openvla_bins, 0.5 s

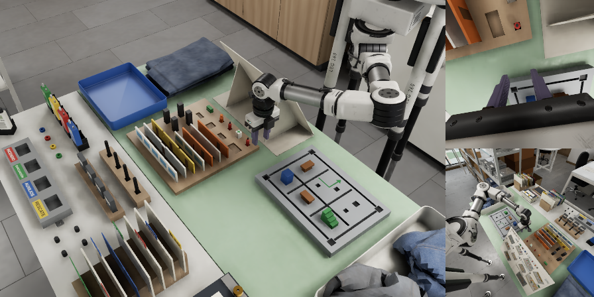R 131 -35 1457, 0 70 71, 81 -42 41, 40. Base. Camera 1138, 0 -70 -71

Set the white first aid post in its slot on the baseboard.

84 79 182 129 127 126 82 128 128 128
